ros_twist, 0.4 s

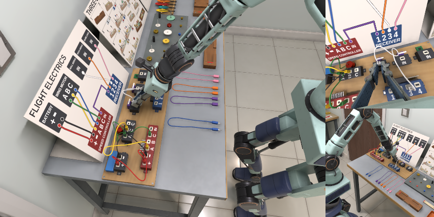R 651 -39 55, 54 0 -84, 0 -100 0, 11. Base. Camera 478 473 764, 8 -57 -82, -99 -13 -1

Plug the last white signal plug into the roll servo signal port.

twist: {linear: {x: -0.002, y: 0.000, z: 0.001}, angular: {x: 0.00, y: 0.00, z: 0.00}}
gripper: {position: 0.026}
cmd_vel: {linear: {x: 0.000, y: 0.000}, angular: {z: 0.000}}
